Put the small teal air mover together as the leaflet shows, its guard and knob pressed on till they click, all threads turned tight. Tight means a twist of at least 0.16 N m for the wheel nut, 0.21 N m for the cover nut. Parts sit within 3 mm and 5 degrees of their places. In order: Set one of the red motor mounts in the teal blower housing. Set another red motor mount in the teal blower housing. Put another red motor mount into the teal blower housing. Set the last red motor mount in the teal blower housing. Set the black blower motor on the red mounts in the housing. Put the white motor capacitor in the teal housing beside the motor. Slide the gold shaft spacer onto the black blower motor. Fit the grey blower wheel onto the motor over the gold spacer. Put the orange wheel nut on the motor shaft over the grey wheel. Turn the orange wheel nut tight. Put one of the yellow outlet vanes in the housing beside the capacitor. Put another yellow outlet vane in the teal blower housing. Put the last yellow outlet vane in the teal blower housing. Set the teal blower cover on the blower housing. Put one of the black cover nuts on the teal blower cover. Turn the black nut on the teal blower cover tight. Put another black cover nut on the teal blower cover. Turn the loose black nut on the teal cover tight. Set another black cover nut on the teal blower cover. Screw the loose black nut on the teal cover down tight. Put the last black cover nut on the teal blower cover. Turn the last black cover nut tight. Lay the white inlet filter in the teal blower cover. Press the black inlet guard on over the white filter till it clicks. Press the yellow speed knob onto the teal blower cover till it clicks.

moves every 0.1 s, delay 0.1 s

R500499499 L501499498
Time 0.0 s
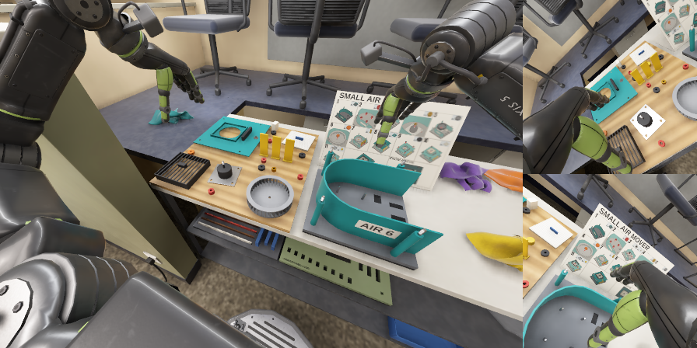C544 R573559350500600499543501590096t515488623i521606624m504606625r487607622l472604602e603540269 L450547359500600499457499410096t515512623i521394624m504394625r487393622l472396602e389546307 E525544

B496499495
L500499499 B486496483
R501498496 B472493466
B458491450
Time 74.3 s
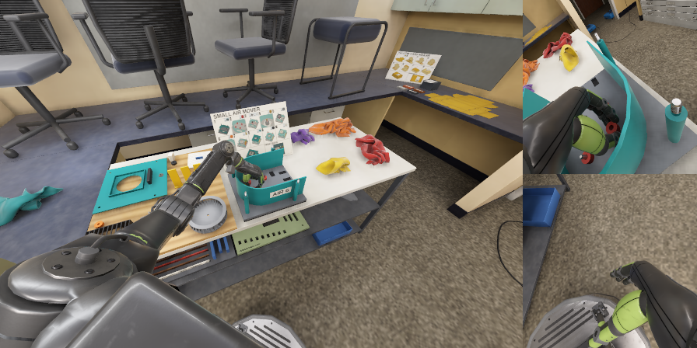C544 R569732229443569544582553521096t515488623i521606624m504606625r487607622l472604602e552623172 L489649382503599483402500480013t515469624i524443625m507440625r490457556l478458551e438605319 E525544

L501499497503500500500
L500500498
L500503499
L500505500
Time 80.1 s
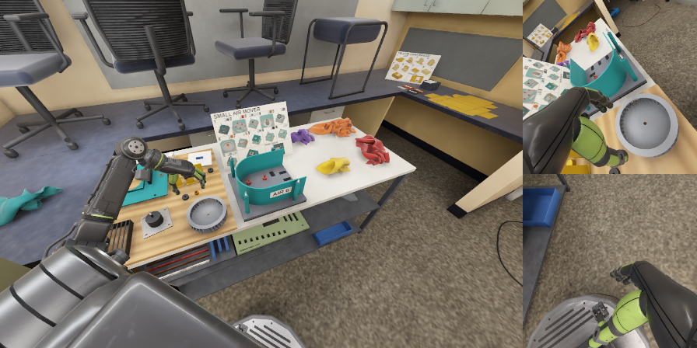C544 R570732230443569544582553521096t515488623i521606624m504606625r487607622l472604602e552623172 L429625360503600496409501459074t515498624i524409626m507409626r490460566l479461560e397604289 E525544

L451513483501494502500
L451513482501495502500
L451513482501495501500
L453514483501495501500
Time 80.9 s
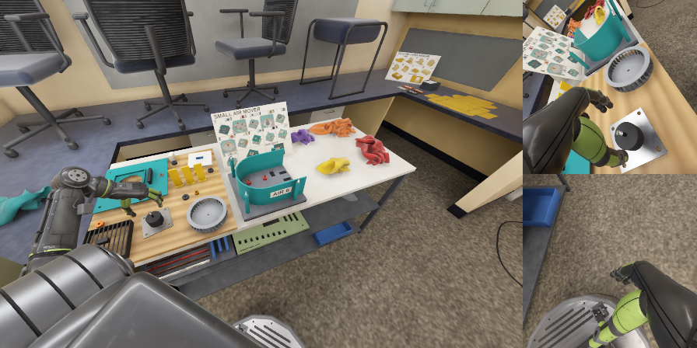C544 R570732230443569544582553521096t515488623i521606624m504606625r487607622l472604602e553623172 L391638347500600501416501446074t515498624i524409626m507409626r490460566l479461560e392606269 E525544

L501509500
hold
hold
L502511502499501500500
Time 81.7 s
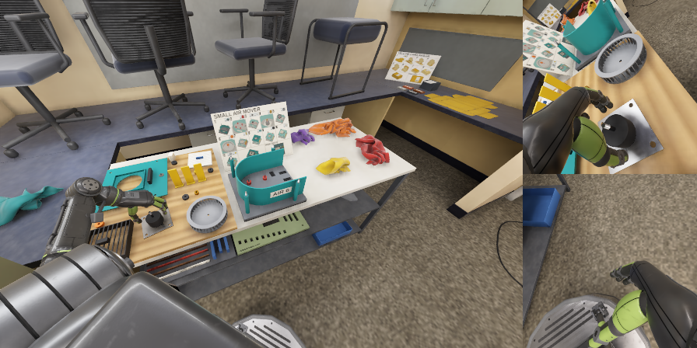C544 R570732230443570544582553521096t515488623i521606624m504606625r487607622l472604602e552623172 L391650348500600500414500449074t515498624i524409626m507409626r490460566l479461560e394608270 E525544

L502511500i500504500m500505500
Lt500495500i500504500m500505500
L501501500t500495500i500504500m500505500
Lt500495500i500504500m500505500
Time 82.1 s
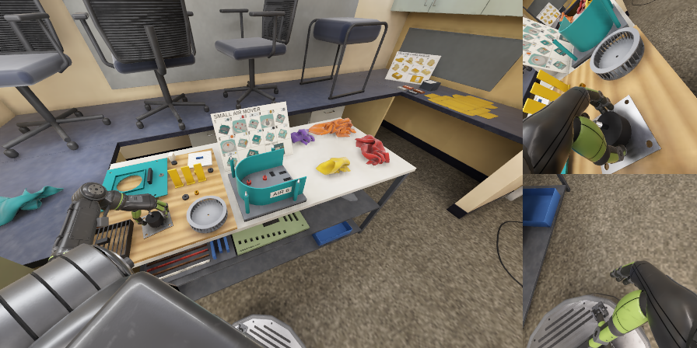C544 R570732230443569544582553521096t515488623i521606624m504606625r487607622l472604602e552623172 L392655348500600500414500449060t515490624i524414626m506416626r490460566l479461560e396610270 E525544

Lt500501500i500504500m500505500
Lt500501500i500504500m500505500
Li500505500m500505500
Li500505500m500501500
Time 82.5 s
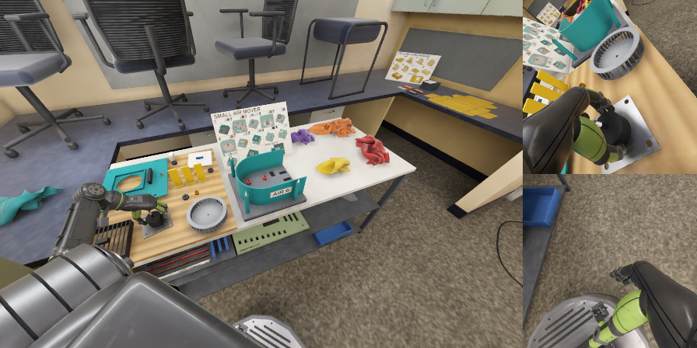C544 R570732230443569544582553521096t515488623i521606624m504606625r487607622l472604602e552623172 L392655348500600500414500448054t515489624i524419626m506421626r490460566l479461560e396610270 E525544

Li500505499
Li500506499
Li500502500
Lt501486499i499506499m500507498r500500499l500500499
Lt502472496i499512498m500514496r500500497l500500497
L501497500t503463491i498518496m500518494l501500497
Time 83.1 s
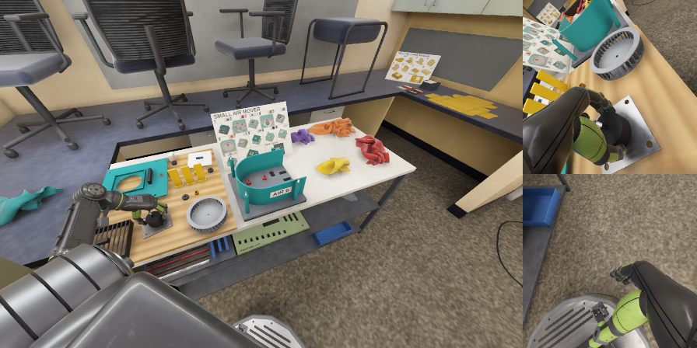C544 R570732230443569544582553521096t515488623i521606624m504606625r487607622l472604602e552623172 L392655348500600500414500449052t515490624i524424625m506421626r490460566l479461560e396610270 E525544

L501489500r500500497
L502478501t502464490i498519495m499520494r500500497l501499497
L507464504
L514456507r500500497
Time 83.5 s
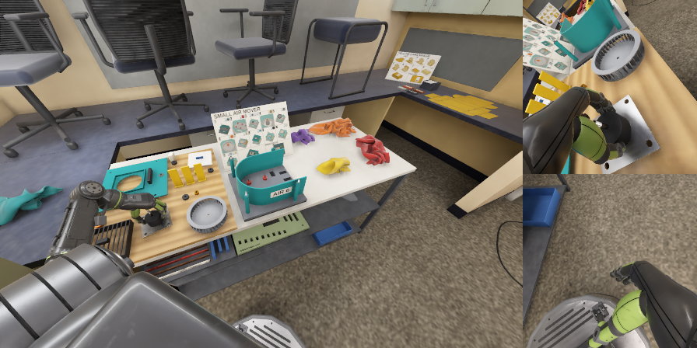C544 R570732229444570544582553521096t515488623i521606624m504606625r487607622l472604602e553623172 L392651347500600500414500449047t516486624i524425625m506423625r490460562l479461556e395609269 E525544

L528461513500501500500i498519496r500499497l500500498
L540472519500502500500
L547480521500503500500m500519494r500499497l500500498
L548482522501503500500
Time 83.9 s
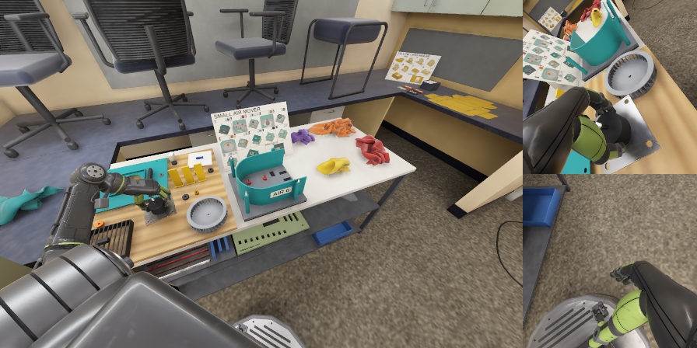C544 R570732230443569544582553521096t515488623i521606624m504606625r487607622l472604602e553623172 L400638351500600500414500449047t515486624i524425625m506423625r490459559l479460554e394607274 E525544

L549484522501502500500
L549484521500502500500r499499499l500499499e512501526
L548483521501502499500e513500528
L549483522501502499500
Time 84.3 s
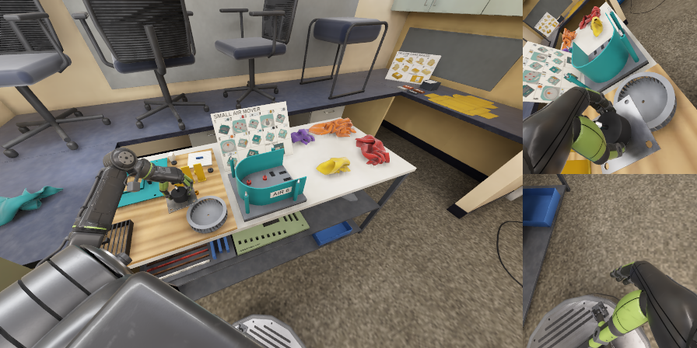C544 R570732229443570544582553521096t515488623i521606624m504606625r487607622l472604602e553623172 L422631361499600500412499453047t515486624i525425625m506423625r490459557l479460552e397607283 E525544

L549484521501502500500r500498499l500499499
L548484521501503500500
L548484521
L548483521501502500500
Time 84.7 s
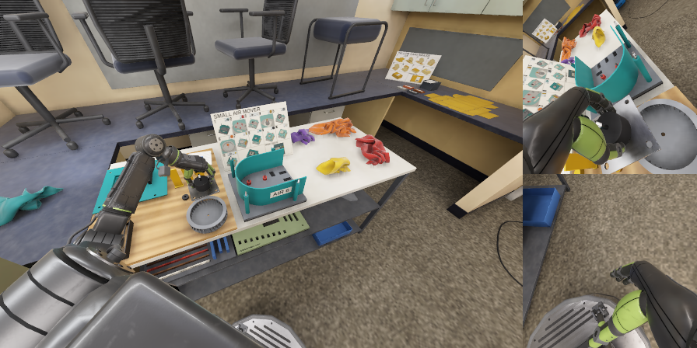C544 R570732229443570544582553521096t515488623i521606624m504606625r487607622l472604602e552623172 L440626369499600500410499455047t515486624i525426625m506423625r490457556l478459551e403605296 E525544

L549483520501503500500
L549483520
L548484520501502499500
L548484520501502500500
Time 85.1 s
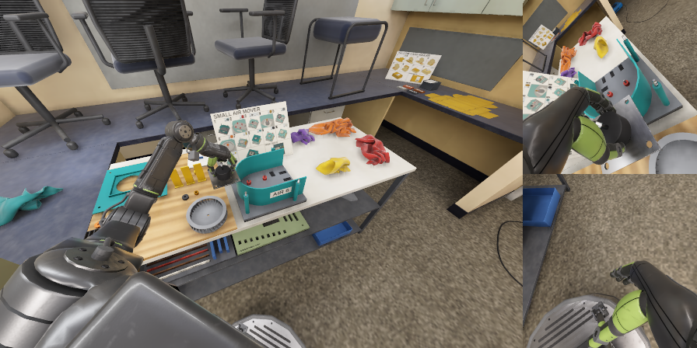C544 R570732229443570544582553521096t515488623i521606624m504606625r487607622l472604602e552623172 L463620380499600500409499459047t515486624i525426625m506423625r490457556l478458551e415603310 E525544

L548485520501503500500
L548488520501503500500
L546501519501502500500
L542515517501502500500
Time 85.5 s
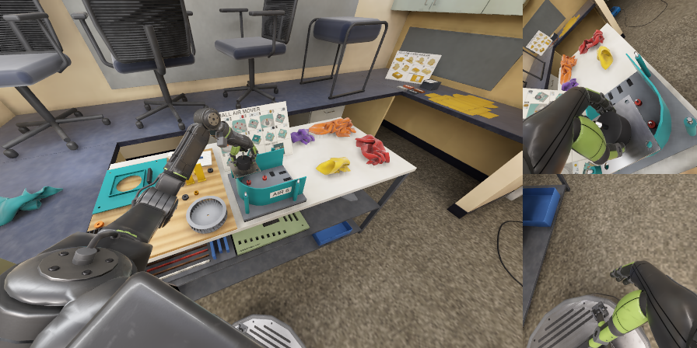C544 R570732229443570544582553521096t515488623i521606624m504606625r487607622l472604602e552623172 L482615389499600500407499462047t515486624i525426625m506423625r490457556l478458551e431598322 E525544

L529531511
L516542506
L505547501
L501544499
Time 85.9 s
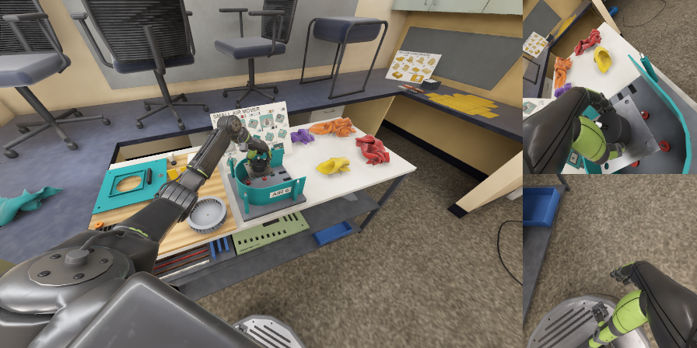C544 R569732229443569544582553521096t515488623i521606624m504606625r487607622l472604602e552623172 L495628395498600500407499464047t515486624i525425625m506423625r490457556l478458551e441598324 E525544

L499535498t504463490
L500524498
L500510499
L500502499
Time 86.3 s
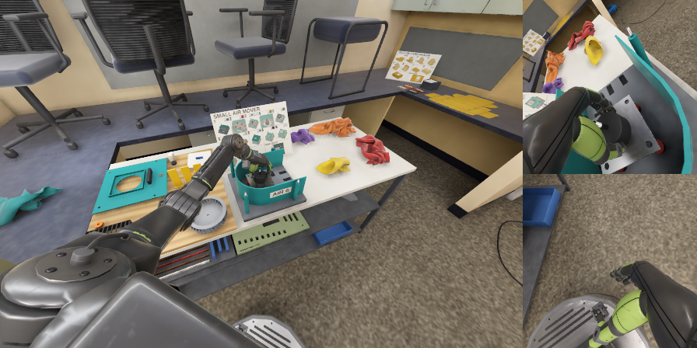C544 R569732229443570544582553521096t515488623i521606624m504606625r487607622l472604602e552622172 L496644395499600501407499464047t515486624i525425625m506423625r490457556l478458551e443603321 E525544

hold
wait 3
L499496499
L499496498
hold
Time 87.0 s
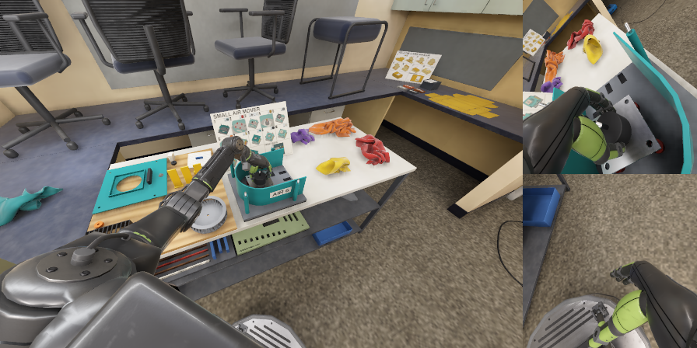C544 R569732229443569544582553521096t515488623i521606624m504606625r487607622l472604602e552623172 L496645395499600501407499464047t516486624i525425625m506423625r490457556l478458551e443603321 E525544

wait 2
L500497499
L500498499
L500500498
L500502498
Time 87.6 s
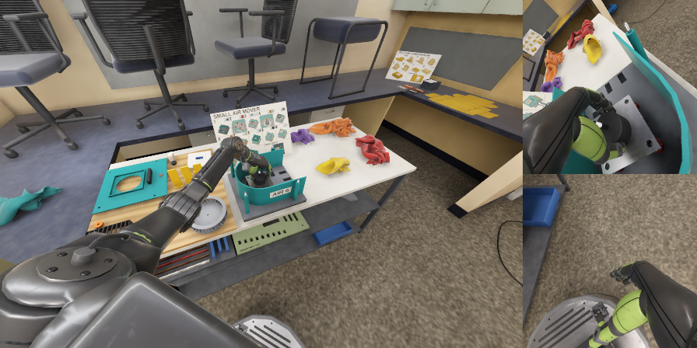C544 R569732229443569544582553521096t515488623i521606624m504606625r487607622l472604602e552623172 L496645395499600501407499464047t516486624i525425625m506423625r490457556l478458551e443604320 E525544

L500503499
L500503499499500500500
L500503498
L500502499
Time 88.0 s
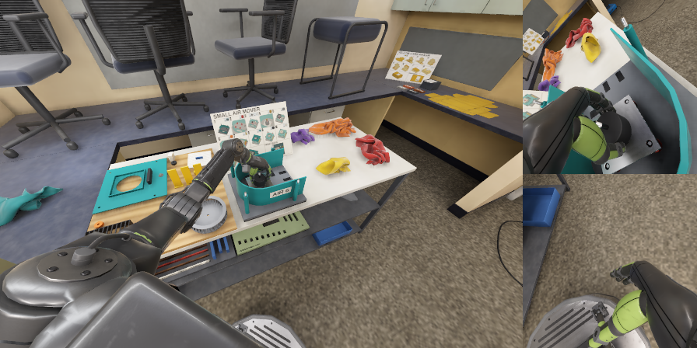C544 R569732229443569544582553521096t515488623i521606624m504606625r487607622l472604602e552623172 L496648394499600500407499464047t516486624i525425625m506423625r490457556l478458551e444604320 E525544

L500502499
L500502499t502463490m500518495
L500502499
L500501499
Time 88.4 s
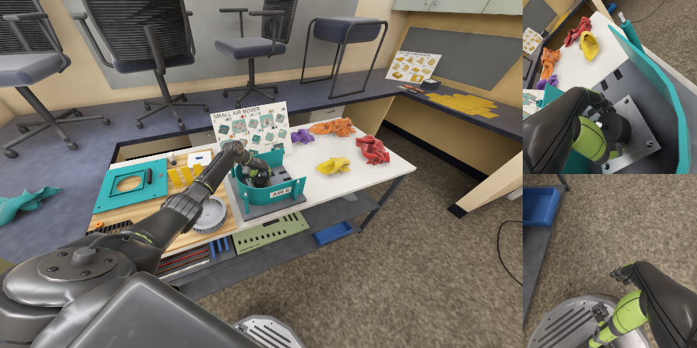C544 R569732229443569544582553521096t515488623i521606624m504606625r487607622l472604602e552623172 L496651394499600500407499464047t516486624i525425625m506423626r490457556l478458551e444604320 E525544

L500499499
hold
L499499499
hold
hold
L500497499
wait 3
